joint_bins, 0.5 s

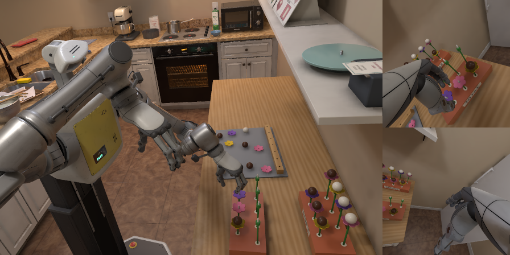R joints 111 76 -64 120 -88 103 -95, 464 -199 1348, 0 0 -100, 95 -32 0, 104, tips 9 -10 133, 25 112 135, 7 113 135, -11 113 131. L joints 35 27 -43 123 20 -100 51, 575 85 983, -3 2 -100, -98 21 3, 43, tips 14 -21 134, 26 -80 135, 7 -80 135, -11 -43 71. Torso joints 799. Base. Camera 754 -713 1776, -31 79 -53, 95 30 -11

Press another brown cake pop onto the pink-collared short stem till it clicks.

128 128 128 128 128 128 128 255 128 128 128 128 128 128 128 128 128 128 128 128 86 173 166 163 149 146 106 107 128 128 128 128 128 128 128 128 128 128 128 128 128 128 128 128
